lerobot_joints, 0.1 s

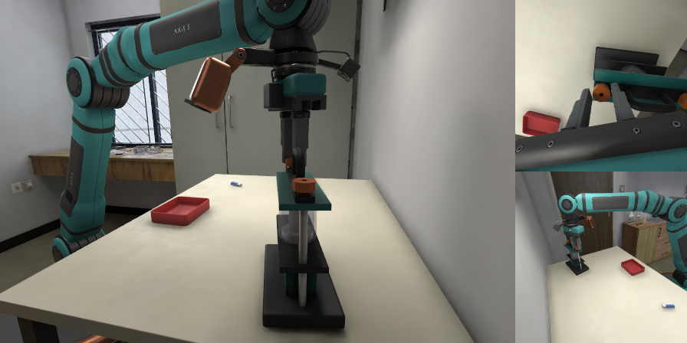R joints 11 22 65 0 93 131, 860 -154 1019, 0 0 -100, 62 -78 0, 31. Camera 961 -565 1090, -36 91 -22, 93 36 -2
{"j1.pos": 10.9, "j2.pos": 21.9, "j3.pos": 65.1, "j4.pos": -0.1, "j5.pos": 92.6, "j6.pos": 130.9, "grip.pos": 28}

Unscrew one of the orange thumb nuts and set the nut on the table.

{"j1.pos": 10.9, "j2.pos": 22.0, "j3.pos": 65.0, "j4.pos": -0.1, "j5.pos": 92.8, "j6.pos": 166.3, "grip.pos": 28}
